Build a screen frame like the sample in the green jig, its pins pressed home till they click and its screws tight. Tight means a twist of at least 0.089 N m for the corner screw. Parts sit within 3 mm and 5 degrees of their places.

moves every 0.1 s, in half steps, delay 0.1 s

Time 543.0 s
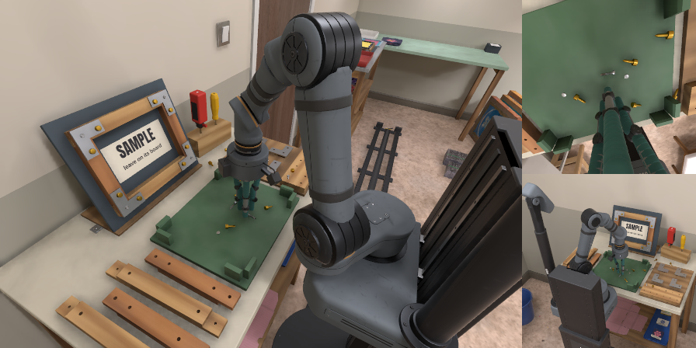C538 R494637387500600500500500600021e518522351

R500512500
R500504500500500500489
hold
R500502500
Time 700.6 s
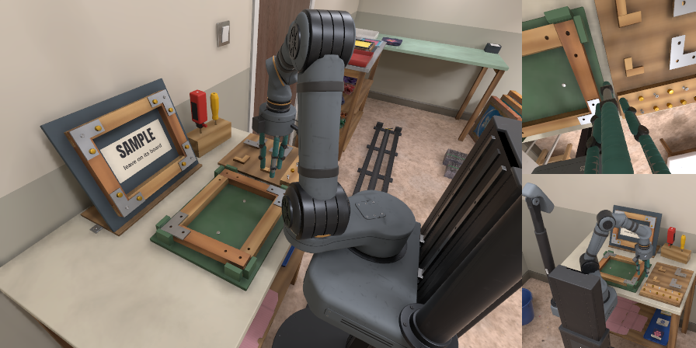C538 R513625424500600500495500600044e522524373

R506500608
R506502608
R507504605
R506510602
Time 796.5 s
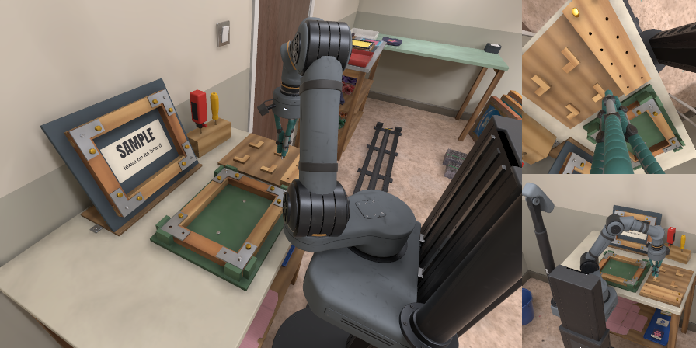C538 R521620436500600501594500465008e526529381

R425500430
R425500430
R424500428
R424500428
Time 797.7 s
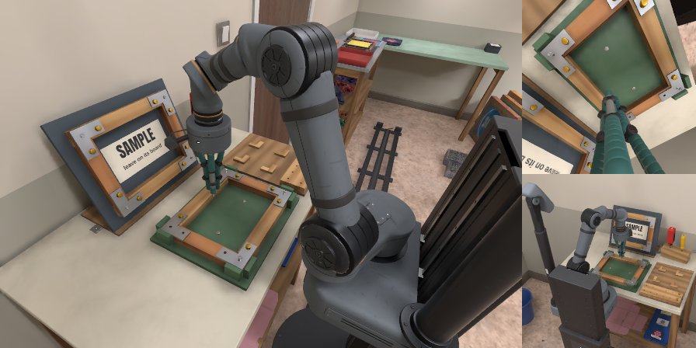C538 R470620388500600501594500465008e511526350

R424502428
R428504431
R433508437
R450516454
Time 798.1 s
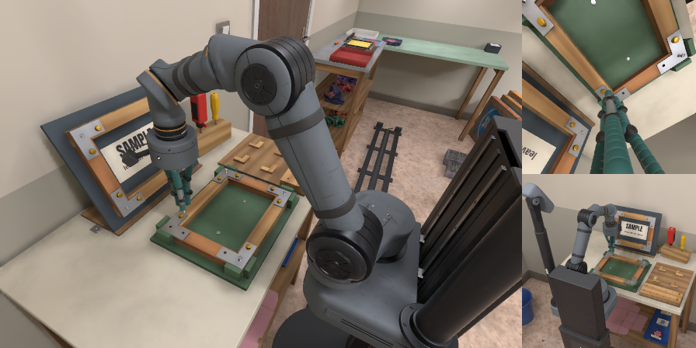C538 R454621372501600501594500465008e503530344

R468522470
R486520486
R497514497
R501508502
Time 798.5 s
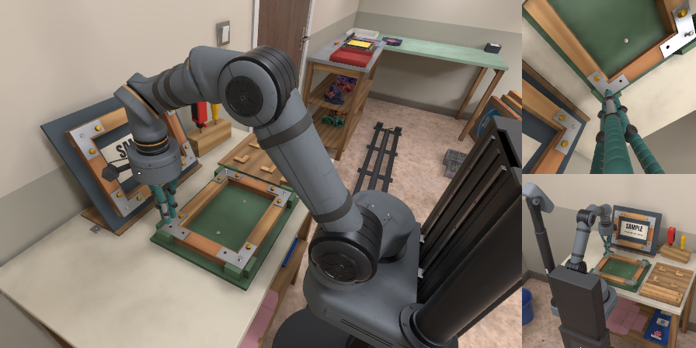C538 R447625366500600500594500465008e498533342

hold
hold
R500500500
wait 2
R500504504
R500506506
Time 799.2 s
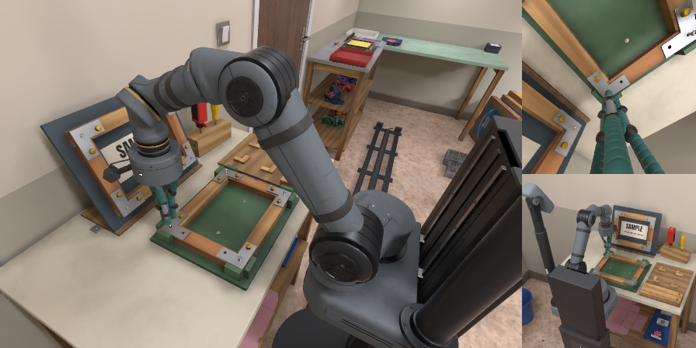C538 R447626366500600500594500465008e498533342

R500510504
R500514500
R500516500
R500516500
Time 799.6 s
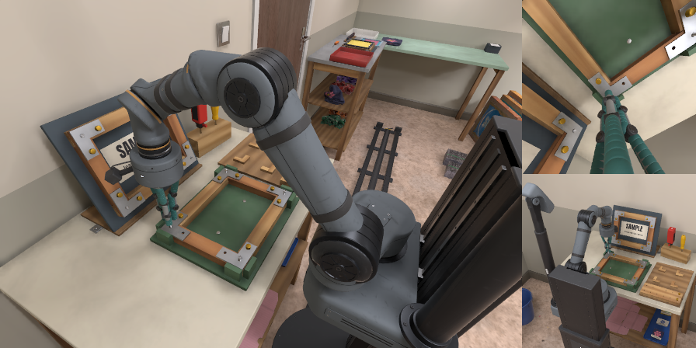C538 R447628367500600500594500465008e497534343

R500514500
R500510500
hold
hold
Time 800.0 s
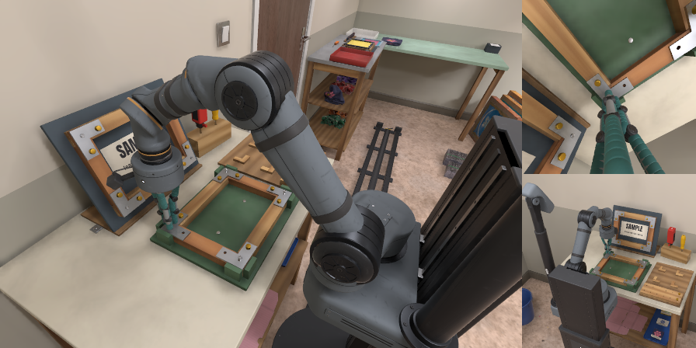C538 R447631367500600500594500465008e496535343

hold
R500500500500500500510
hold
hold
hold
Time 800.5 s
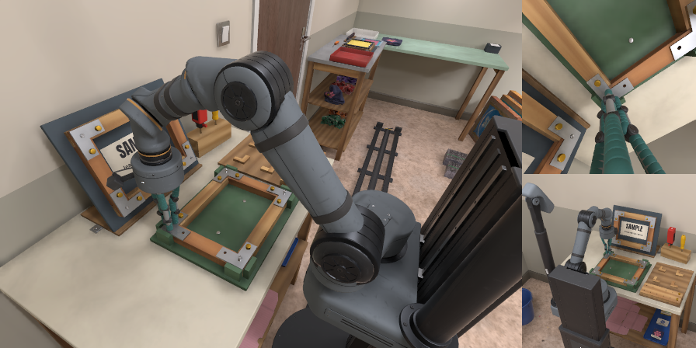C538 R447631367500600500594500465014e496535343

R503492503
R508476508
R523470523
R548476547
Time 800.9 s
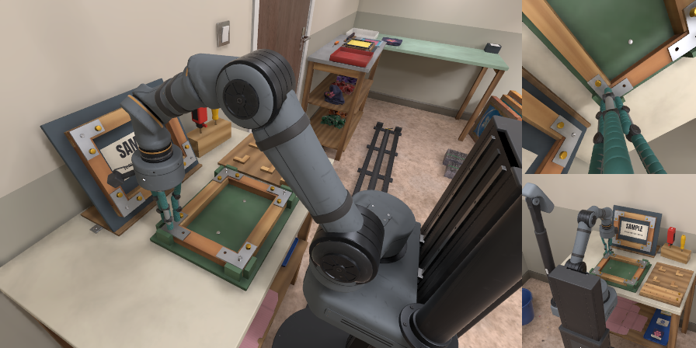C538 R448629368500600501594500465018e497534343

R566486565498500501503
R573492571
R577498574
R575500575
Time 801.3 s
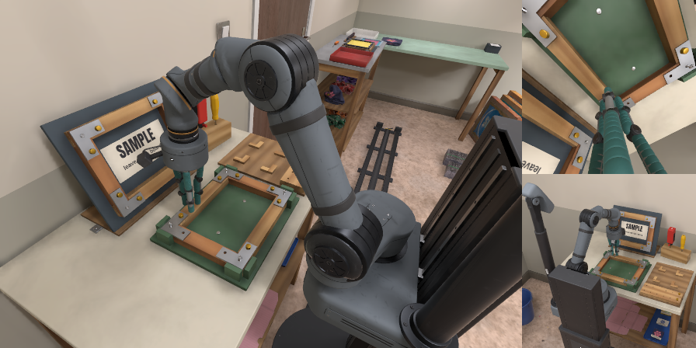C538 R461625381499600500594501465021e505529348

R575498575e529498529
R577498574
R576500572
R575500575
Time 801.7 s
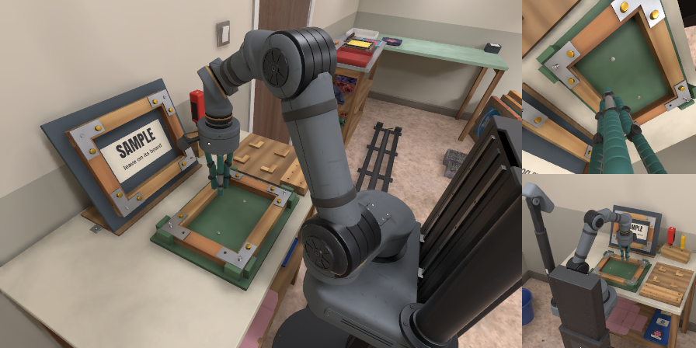C538 R478625397499600500594501465021e512528355

R575500575
R577500574
R576500572
R575500575
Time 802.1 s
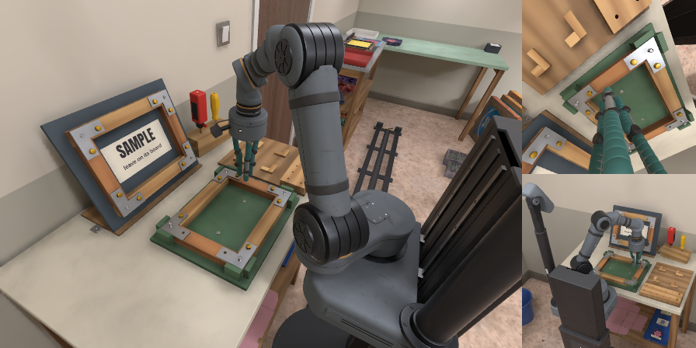C538 R495625414499600500594501465021e517527365

R575500575502500499500
R574500573
R577498574
R577500574
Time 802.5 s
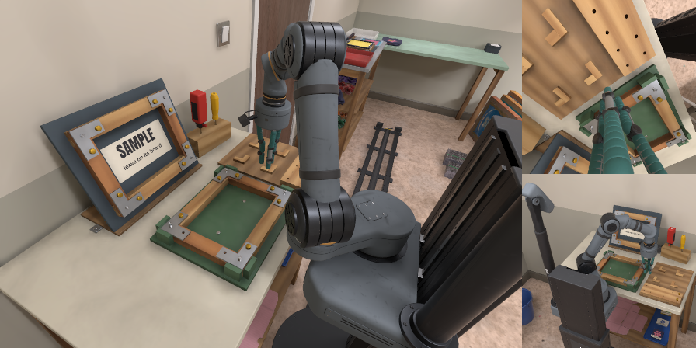C538 R512625430499600500594501465021e522529377

R575500575e527522560
R575500575e529526559
R574500573
R575500575
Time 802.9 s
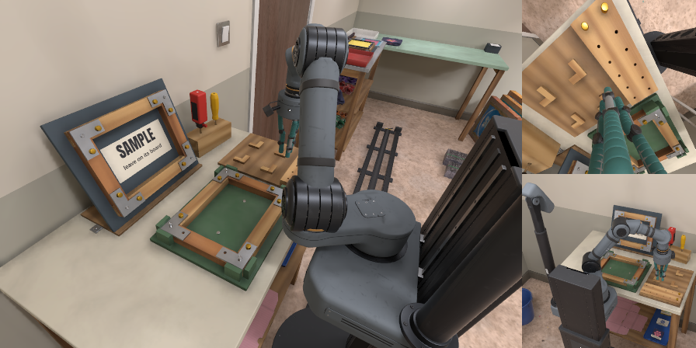C538 R529624447499600500594501465021e528533391

R574502573
R572506569502500499500
R559512558
R539518540
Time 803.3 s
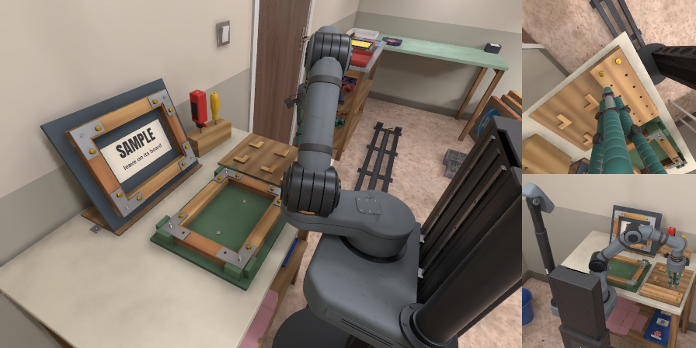C538 R545625463500600500594500465021e536539407

R520520522
R508516508
R503510501
R499506498
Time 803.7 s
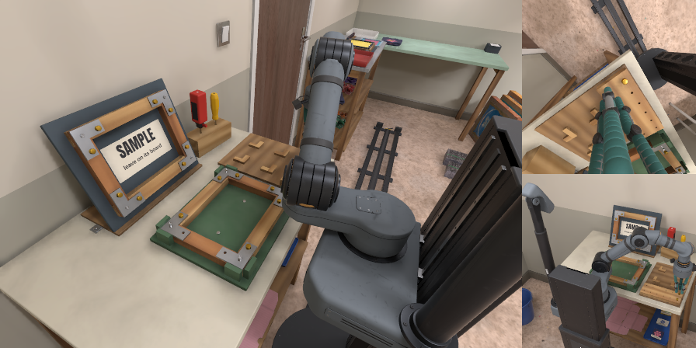C538 R551629469500600500594500465021e540542413

hold
hold
hold
hold
R499510503
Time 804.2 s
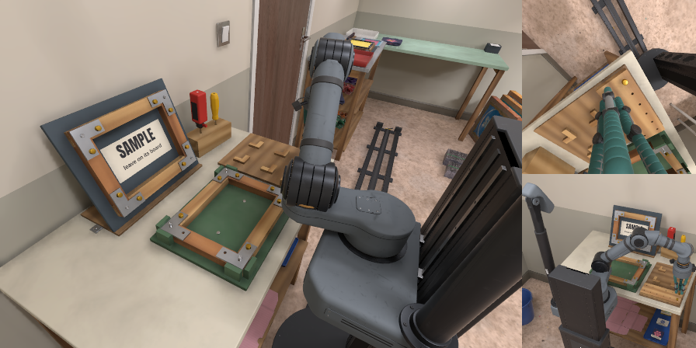C538 R551630469500600501594500465021e540542413

R497520503
R497520503
R498514501500500500479
R500508500
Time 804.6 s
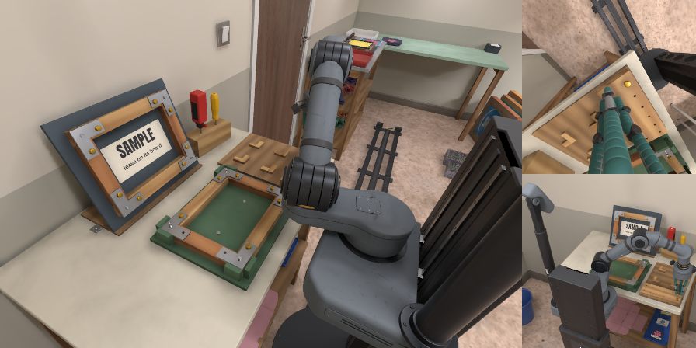C538 R551633469500600500594500465021e540544414

hold
hold
hold
hold
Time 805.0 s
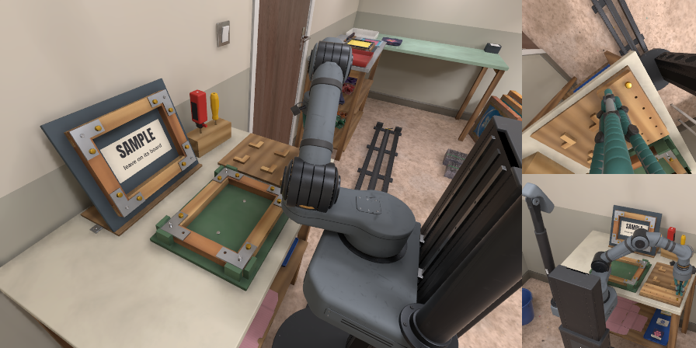C538 R551634469500600500594500465012e540544414

hold
R500482500
R498462496
R490448480
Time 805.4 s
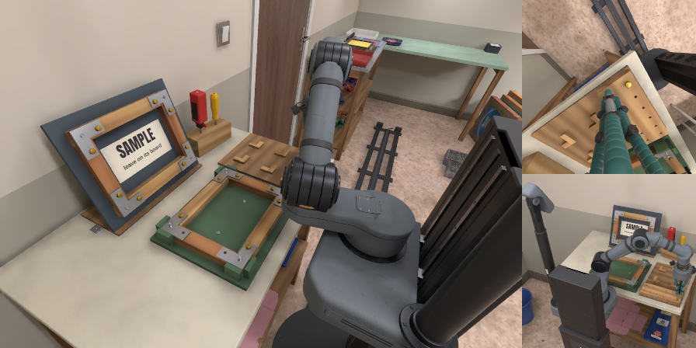C538 R551632469500600500594500465011e540543413

R477444462
R464458435
R454478415
R451490408
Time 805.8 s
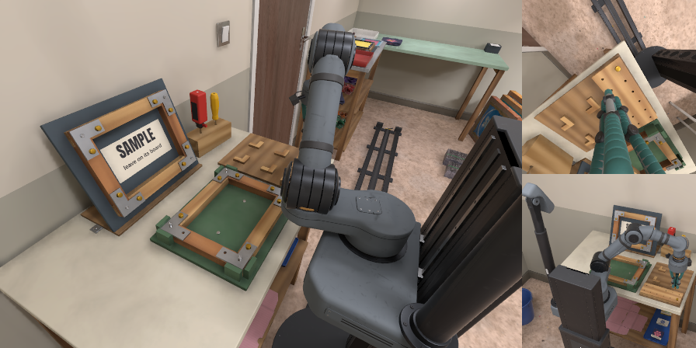C538 R546622461500600501594501465011e536536403

R450496406
R448500407
R448500407e482482416
R450500406
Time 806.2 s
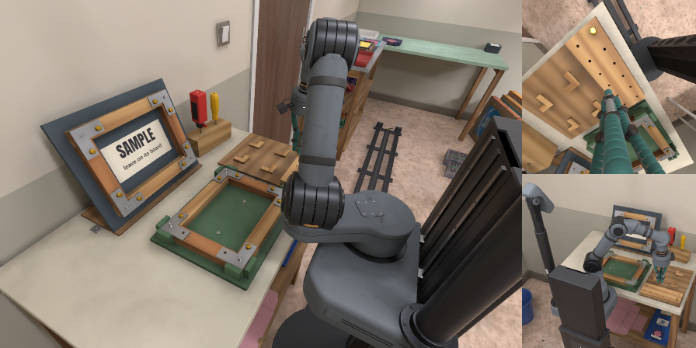C538 R535621441500600501594501465011e530528384

R449500404
R448500407
R448500407
R450500406
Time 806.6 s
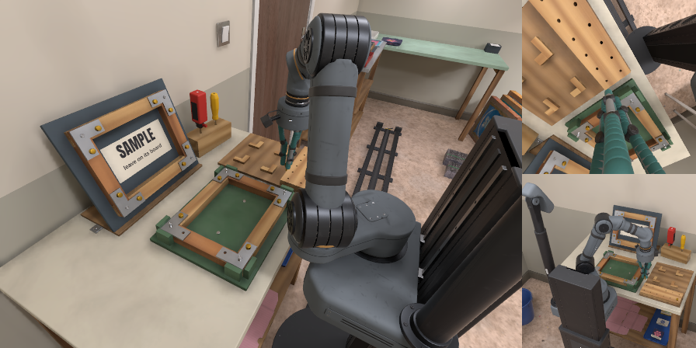C538 R523621420500600501594501465011e528524365

R450500406
R448500407
R449498409
R449498409
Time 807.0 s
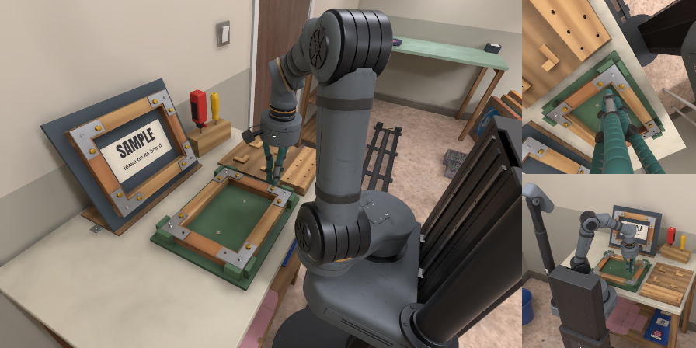C538 R512621399500600501594501465011e527520348

R449500409
R449500409
R449500409
R450500406
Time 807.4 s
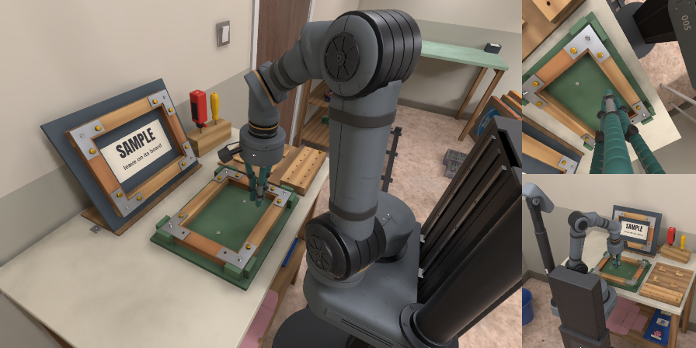C538 R501620378500600501594500465011e530519335

R451502408
R451504410
R454508417
R464516439
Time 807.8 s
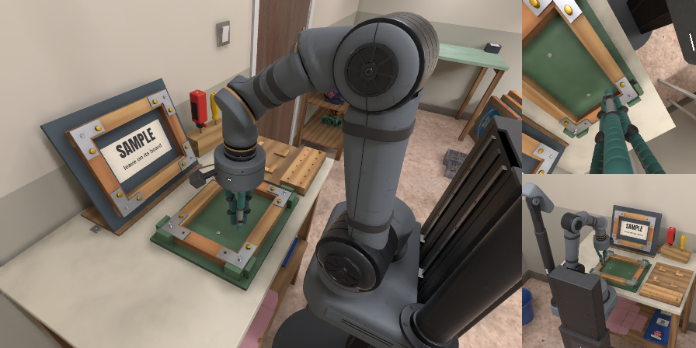C538 R490621358500600501594500465011e531519327

R477522462
R489520483
R496514495
R500508500
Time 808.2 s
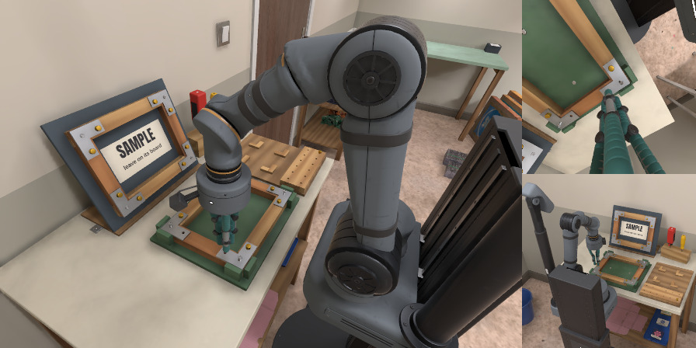C538 R484625348500600501594500465011e529519325

R501504502
hold
hold
hold
R498502505
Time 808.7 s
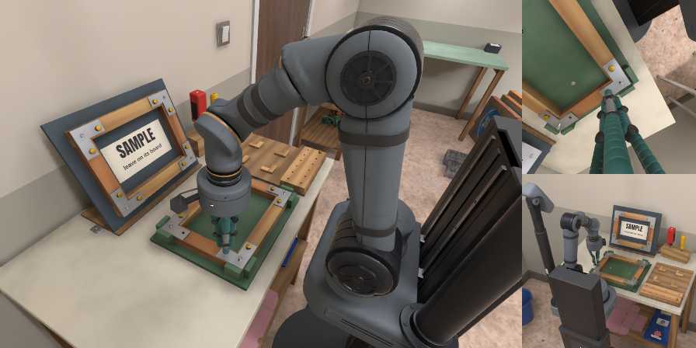C538 R484626348499600500594501465011e528520326

R497508508
R498518505
R500526500
R500526500e492512501
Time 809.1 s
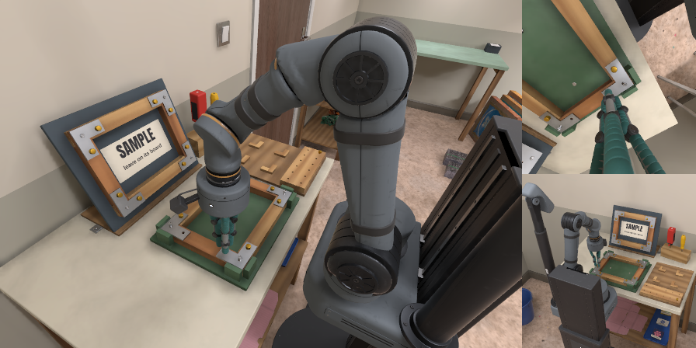C538 R484628349500600500594500465011e526520327

R502524499
R502522499
R500526500
R500522500
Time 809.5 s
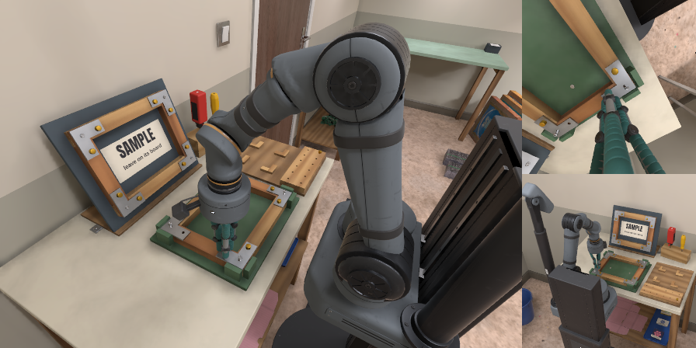C538 R484632349499600500594501465011e525522327

hold
hold
R501510502
R501506502500498500510
R501506502500498500508
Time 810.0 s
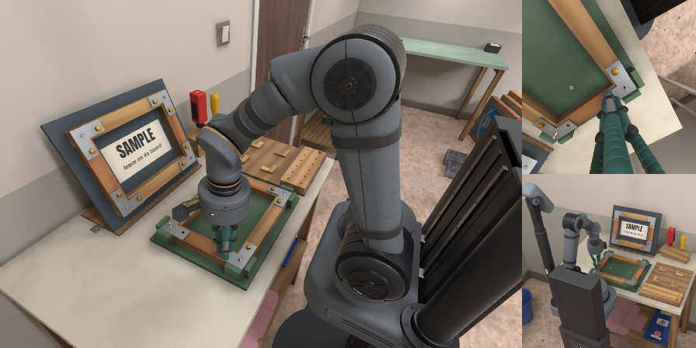C538 R484633349499600500594501465011e525522328

hold
hold
R500502500
R503488501
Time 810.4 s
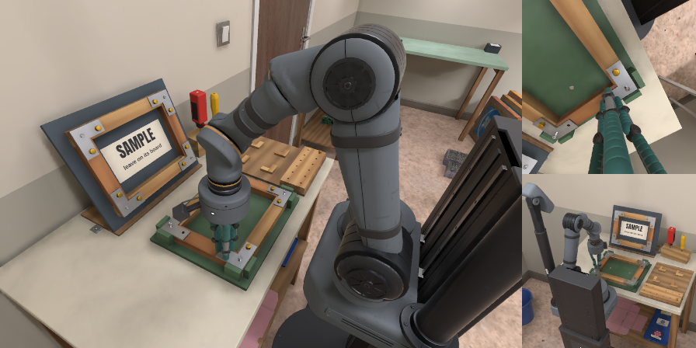C538 R484633349499600500594501466019e525522328

R508470510
R524462536
R541468563
R553482580
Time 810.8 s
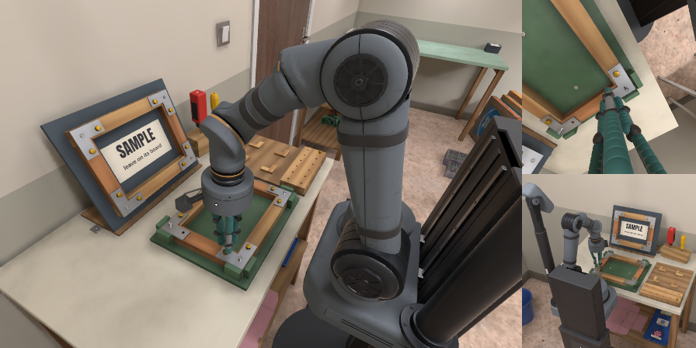C538 R486628352499600500594501466019e528520327

R557492585
R557498585
R557500585
R557500585
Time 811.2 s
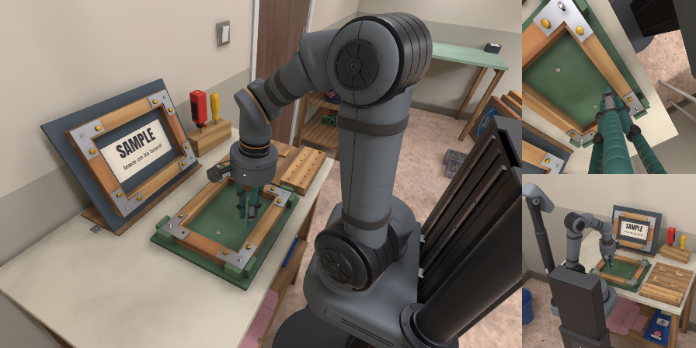C538 R498625371498600500594502466019e531519333

R557500585
R557500585
R558500586
R557500585
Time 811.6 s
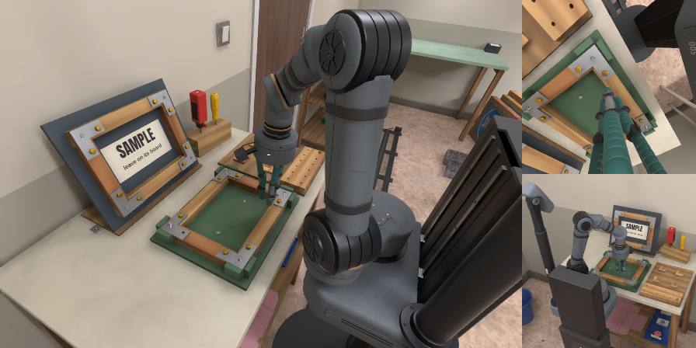C538 R511625389499600500594501466019e529520343

R557500585
R557500585e506518567
R557500585
R556500583
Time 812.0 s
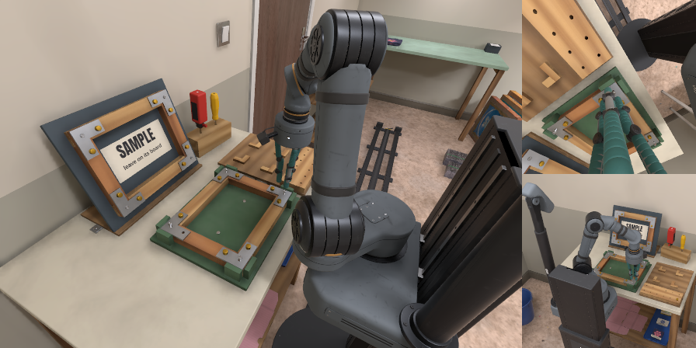C538 R524625409499600500594501466019e529522358

R555500585
R556500587
R557500585
R557500585
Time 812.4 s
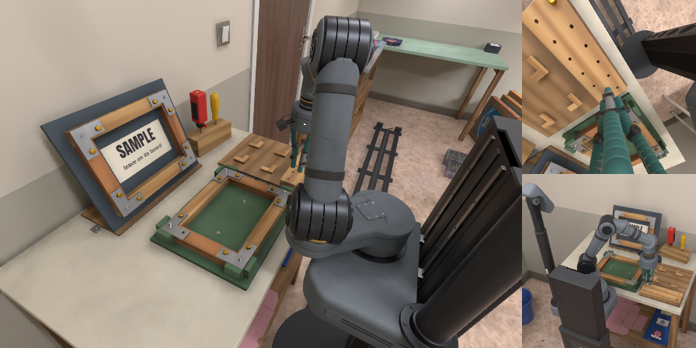C538 R537625427499600499594501466019e532527374

R558500586
R557500585
R556502583
R554504582e529536570
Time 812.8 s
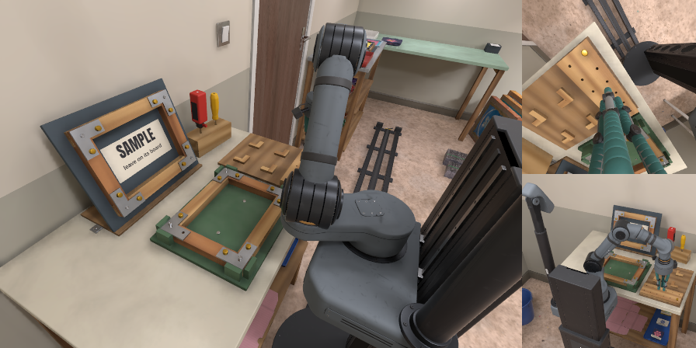C538 R549624446499600499594500466019e537532392

R549508575504500498500
R536516554
R523522534502500499500
R509518516
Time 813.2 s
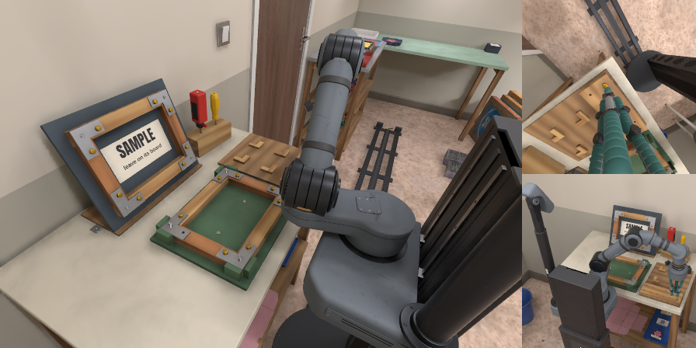C538 R560626462500600500594500466019e543539407

R502514504
R500508500
R500504500
hold
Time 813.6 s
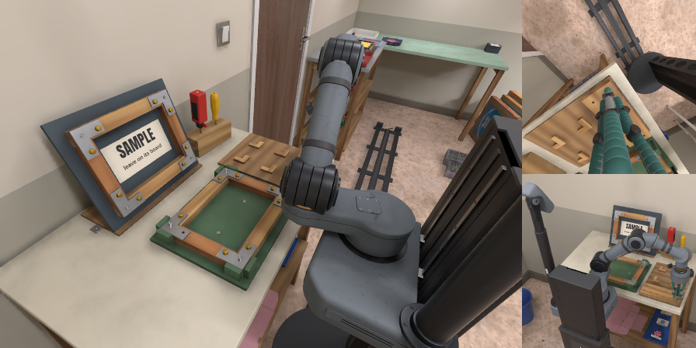C538 R561630464500600500594500466019e544541409

hold
hold
R498508501
R498518501
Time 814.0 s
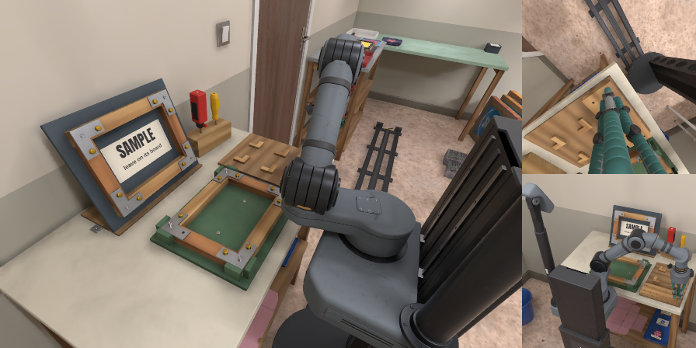C538 R561630464500600501594500466019e544541409

R498520501
R498514501500500500481
R501508502
hold
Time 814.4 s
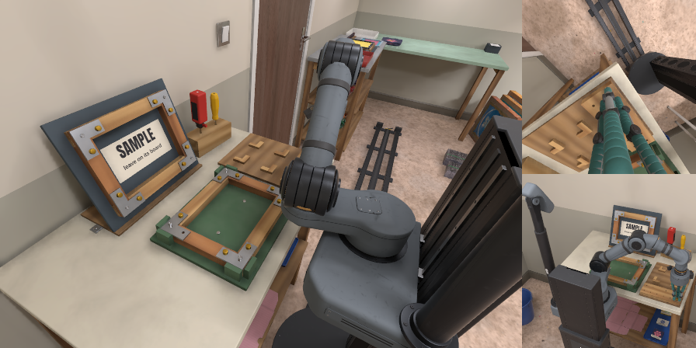C538 R561634464500600500594500466017e544543410

R500500500
hold
hold
R500500500
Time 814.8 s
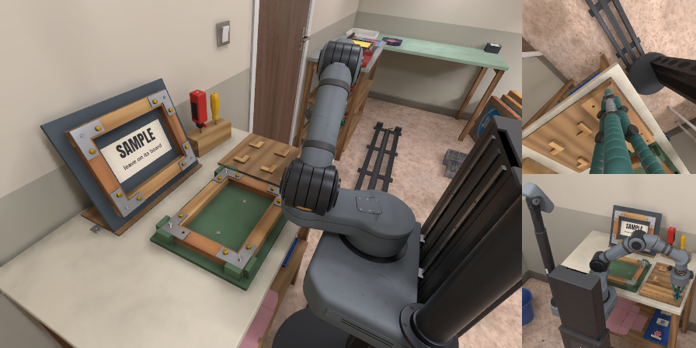C538 R561634464500600501594500466011e544543410

hold
hold
R500482500
R499464498
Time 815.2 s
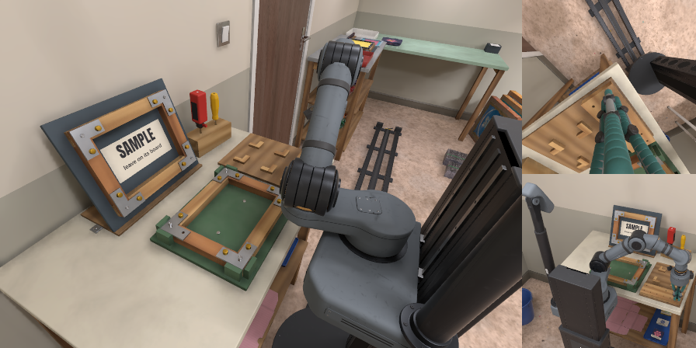C538 R561634464500600500594500466011e544543410

R486450486
R471444471
R451458451
R435476434
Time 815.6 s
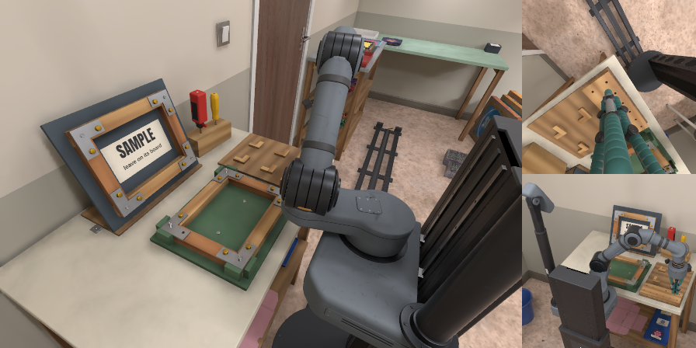C538 R556622460500600501594500466011e542537405

R426490427
R426496427
R427500429
R426500427
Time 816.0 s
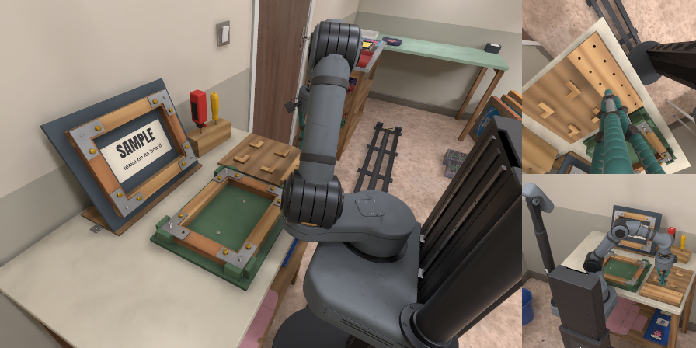C538 R540620444500600501594500466011e534531389

R426500427
R426500427e477490436
R425500430
R427500429
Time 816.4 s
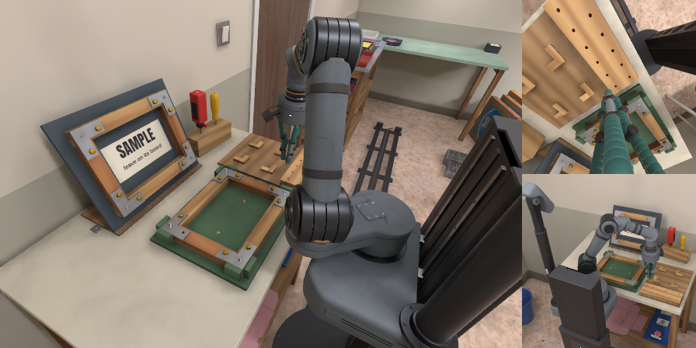C538 R524621428500600501594500466011e528527374

R427500429
R426500427
R426498427
R426498427
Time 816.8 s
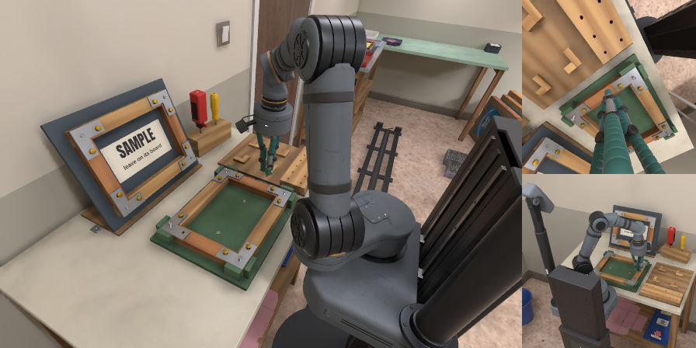C538 R507621412500600501594500466011e524524361

R426500427
R424500428
R425500430
R427500429
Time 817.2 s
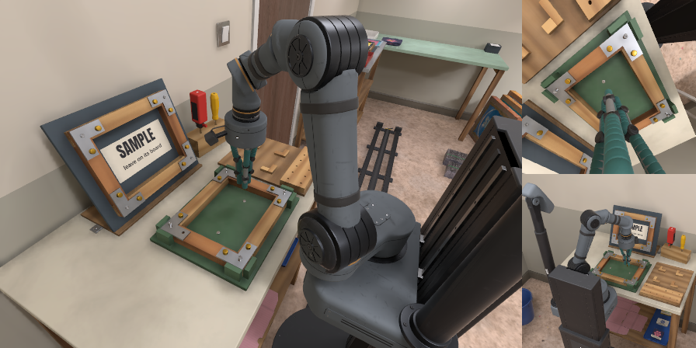C538 R490620395501600501594500466011e520523350

R427500429
R427500429
R426500427
R427502429
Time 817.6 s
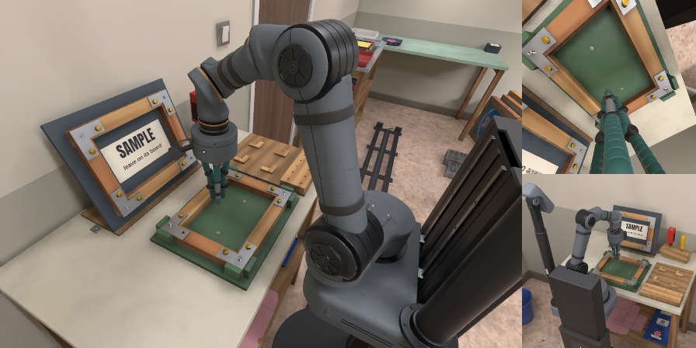C538 R474620379501600501594500466011e515524344

R428504431e468518476
R434508436e469518478
R453516455e475514487
R471522471499498503500e482512492
